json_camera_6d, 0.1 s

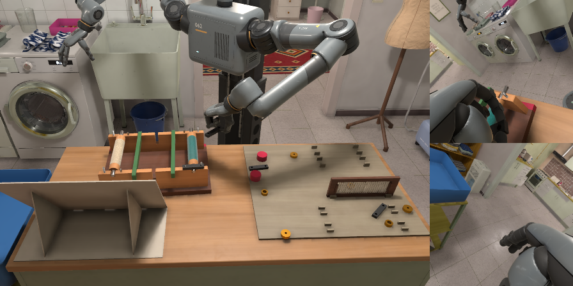R -596 -361 1508, -2 80 60, -89 27 -38, 96, tips 17 -13 122, 29 106 123, 6 107 125, -18 107 121. L 11 -44 1215, -3 80 60, 85 33 -41, 4, tips 17 -31 107, 25 -58 109, 6 -45 63, -13 -42 57. Base. Camera 839, 1 -80 -60
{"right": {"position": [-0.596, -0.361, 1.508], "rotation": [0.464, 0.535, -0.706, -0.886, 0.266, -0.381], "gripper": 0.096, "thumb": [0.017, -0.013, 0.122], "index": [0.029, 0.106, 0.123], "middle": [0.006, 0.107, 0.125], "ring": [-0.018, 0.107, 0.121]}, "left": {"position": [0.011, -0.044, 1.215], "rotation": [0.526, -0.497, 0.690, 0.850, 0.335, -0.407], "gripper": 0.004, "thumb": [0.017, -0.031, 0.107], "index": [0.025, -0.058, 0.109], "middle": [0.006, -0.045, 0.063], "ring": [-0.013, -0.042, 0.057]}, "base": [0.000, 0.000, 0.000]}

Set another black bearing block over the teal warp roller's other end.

{"right": {"position": [-0.597, -0.361, 1.508], "rotation": [0.464, 0.534, -0.706, -0.886, 0.266, -0.380], "gripper": 0.096, "thumb": [0.017, -0.013, 0.122], "index": [0.029, 0.106, 0.124], "middle": [0.006, 0.107, 0.125], "ring": [-0.018, 0.107, 0.121]}, "left": {"position": [-0.014, -0.059, 1.230], "rotation": [0.702, -0.409, 0.583, 0.711, 0.445, -0.544], "gripper": 0.000, "thumb": [0.018, -0.041, 0.103], "index": [0.024, -0.048, 0.104], "middle": [0.006, -0.045, 0.063], "ring": [-0.013, -0.042, 0.057]}, "base": [0.000, 0.000, 0.000]}
